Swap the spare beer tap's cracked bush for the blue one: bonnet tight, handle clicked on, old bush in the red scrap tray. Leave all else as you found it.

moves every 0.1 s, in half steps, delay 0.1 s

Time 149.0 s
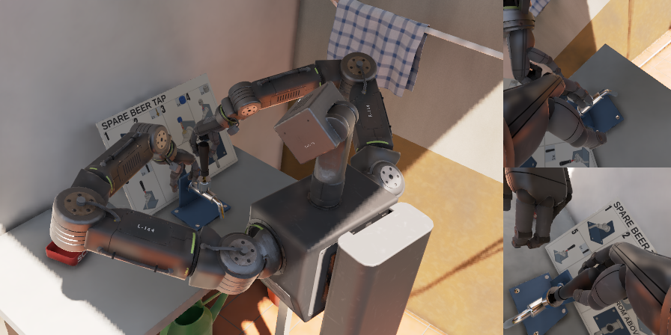C537 R486727569500600500403500524018t513524604i522555605m503554605r491536547l481535543e581671582 L475730539500600500435500424048t513491605i520431606m505431605r492466555l483468550e434685453

R502520499
hold
hold
R500508500
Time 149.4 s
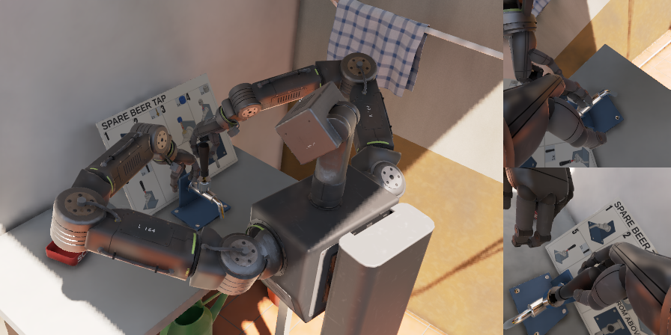C537 R486727569499600500403499524017t513524604i522555605m503554605r491536547l481535543e581671582 L475730539500600500435500424048t513491605i520431606m505431605r492466555l483468550e434686453

R500500500
R500498500
L500498500
hold
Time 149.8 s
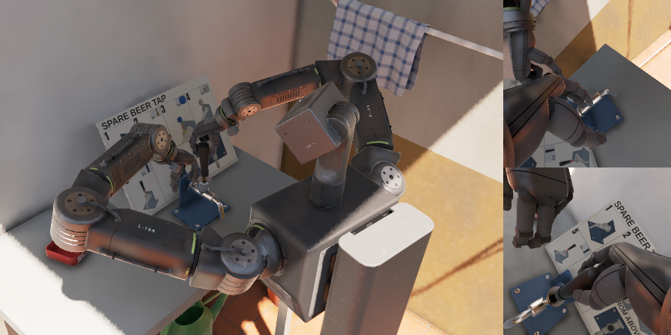C537 R486727569500600500403500524018t513524604i522555605m503553605r491536547l481535543e581671582 L475730539500600500435500424048t513491605i520431606m505431605r492466555l483468550e434686453

hold
hold
R502498499
R502496499
hold
R500496500
hold
Rt503526490
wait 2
Rt501514496i498493498m501495498
R502498499t499500500i499500500m500500501
R502496499t500499500i500501500m500501500
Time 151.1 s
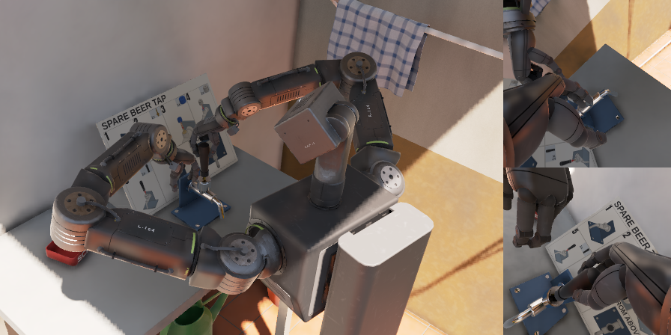C537 R486727569500600500403500524020t513522605i522556605m503554606r491536547l481535543e581670582 L475730539500600500435500424048t513491605i520431606m505431605r492466555l483468550e434685453

R502492499t500499500i500502500m499502500
R501472497t500499500i501502500e500498500
R501448497i500503500m500503500
R503420496t500493500i500508500m501508500r500499503l500498502
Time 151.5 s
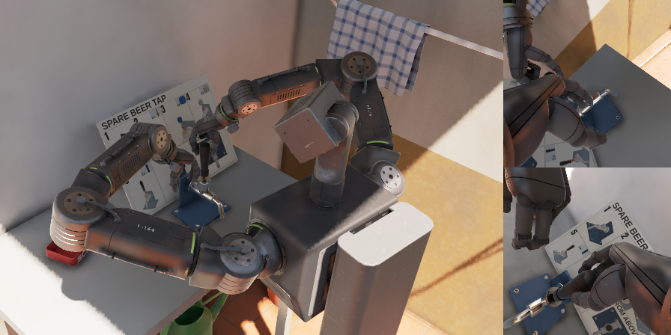C537 R486723569500600500403500524026t513519605i522558606m502556606r491536547l481535543e582670581 L475730540500600500435500424048t513491605i520431606m505431605r492466555l483468550e434685453

R507400496t500487499i499512500m502513500l500499503
R522394487t500483499i498515500m502517500r500498504l501499504
R540400478t500488500i498512500m501513500r500499504e533472486
R560430468t500494500r500499504l500500501
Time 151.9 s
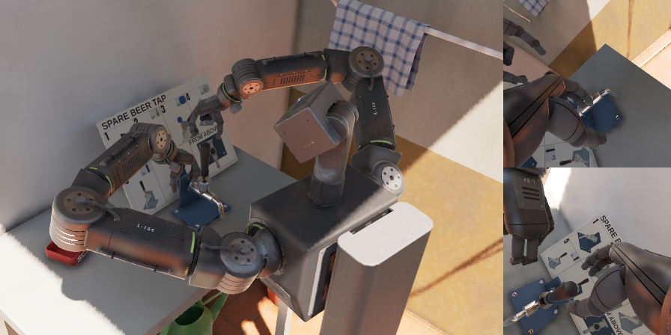C537 R489707568500600500403500524058t513503604i520574606m505574606r491534552l482534547e586664578 L474730539500600500435500424048t513491605i520431606m505431605r492466555l483468550e433685453

R569462463t500499500r500500504l500500501
R567490464m501501500r500500502l500500501
R556504469r500500501
R537506479l500500501
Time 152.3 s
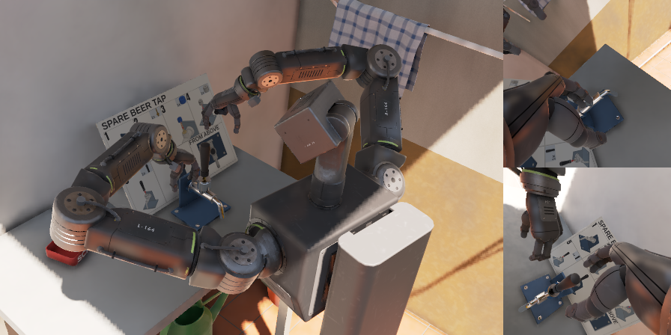C537 R499702562499600501403499524061t513502604i520577606m505576606r491534555l482534548e595662577 L475730539500600500435500424048t513491605i520431606m505431605r492466555l483468550e433685453

hold
R507502496
hold
R502500499
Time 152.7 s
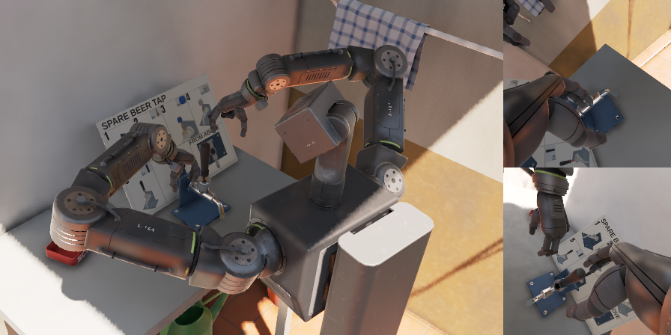C537 R501703561500600500403500524061t513502604i520577606m505576606r492534555l481534549e597662577 L474730539500600500435500424048t513491605i520431606m505431605r492466555l483468550e433685453

hold
hold
hold
hold
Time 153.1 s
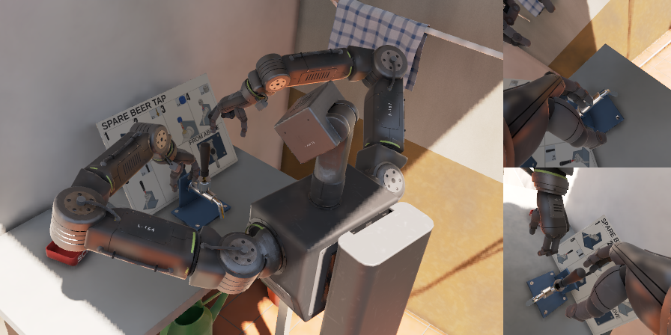C537 R502703561500600500403500524061t513502604i520577606m505576606r492534555l482534549e597662577 L475730539500600500435500424048t513491605i520431606m505431605r492466555l483468550e434685453

hold
hold
hold
hold
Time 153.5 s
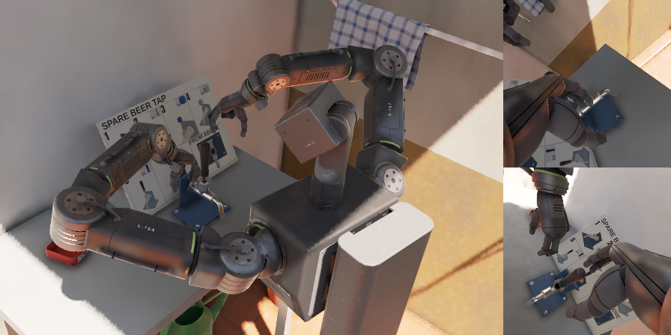C537 R501703561500600500403500524061t513502604i520577606m505576606r492534555l482534549e597662577 L475730539500600500435500424048t513491605i520431606m505431605r492466555l483468550e434685453

done
